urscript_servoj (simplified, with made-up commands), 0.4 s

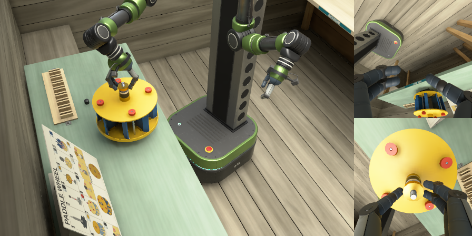R joints -25 58 38 39 -107 78, 651 118 237, 0 0 -100, 71 -71 0, 39, tips 0 -28 145, 12 29 146, -12 26 147. L joints 80 -8 131 43 -102 155, 234 480 202, 18 -30 -94, 87 50 0, 45, tips 0 32 129, 12 -30 130, -12 -31 131. Torso joints 669. Base. Camera 1231 1142 1230, -45 -54 -71, -76 64 -1
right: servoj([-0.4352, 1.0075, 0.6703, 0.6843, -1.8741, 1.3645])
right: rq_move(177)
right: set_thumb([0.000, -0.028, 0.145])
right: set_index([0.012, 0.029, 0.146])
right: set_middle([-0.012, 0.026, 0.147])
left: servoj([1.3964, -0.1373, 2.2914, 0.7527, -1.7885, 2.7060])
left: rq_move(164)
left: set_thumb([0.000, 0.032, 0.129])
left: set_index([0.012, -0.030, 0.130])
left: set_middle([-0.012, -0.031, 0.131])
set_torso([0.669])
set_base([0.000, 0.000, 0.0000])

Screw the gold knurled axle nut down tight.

right: servoj([-0.4505, 0.7535, 1.1535, 0.5493, -1.4753, 2.2641])
right: rq_move(216)
right: set_thumb([0.000, -0.020, 0.143])
right: set_index([0.012, 0.023, 0.146])
right: set_middle([-0.012, 0.019, 0.145])
left: servoj([1.3950, -0.1366, 2.2904, 0.7517, -1.7879, 2.7068])
left: rq_move(163)
left: set_thumb([0.000, 0.033, 0.130])
set_base([0.000, 0.000, 0.0003])
